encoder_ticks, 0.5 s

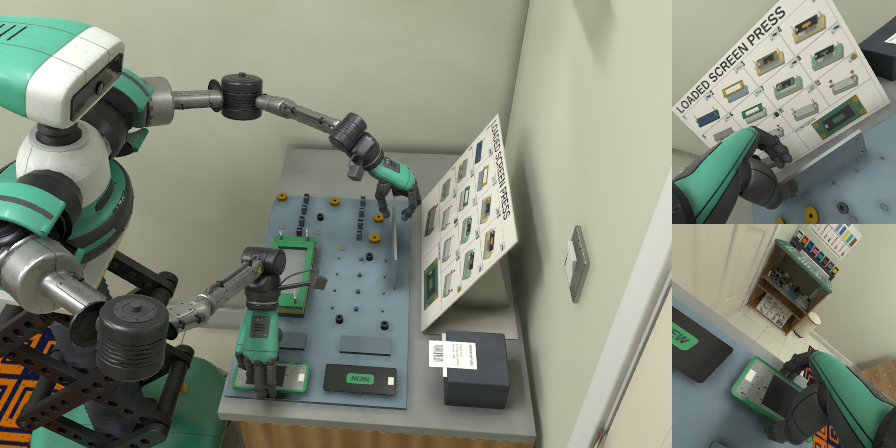R joints 101 38 -112 109 73 -105 162, 457 -199 25, 0 0 -100, 0 -100 0, 64, tips 15 8 124, 24 86 125, 6 86 125, -10 40 66, -21 39 59. L joints 82 38 -68 83 49 -73 46, 674 175 122, -1 0 -100, -100 -5 1, 23, tips 15 -28 125, 24 -66 126, 6 -66 126, -10 -40 66, -22 -39 60. Torso joints 221. Base. Camera 680 -966 1080, -9 75 -66, 99 10 -2
3200,2478,778,3285,2879,852,3891,64,15,8,124,24,86,125,6,86,125,-10,40,66,-21,39,59,2983,2480,1271,2995,2607,1220,2575,23,15,-28,125,24,-66,126,6,-66,126,-10,-40,66,-22,-39,60,221,0,0,2048

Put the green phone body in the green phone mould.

3203,2479,781,3286,2881,849,3887,45,16,21,124,23,80,125,6,79,124,-10,40,62,-21,39,56,2983,2480,1271,2996,2607,1219,2576,23,15,-28,125,24,-65,126,6,-66,126,-10,-40,65,-21,-39,60,221,0,0,2048
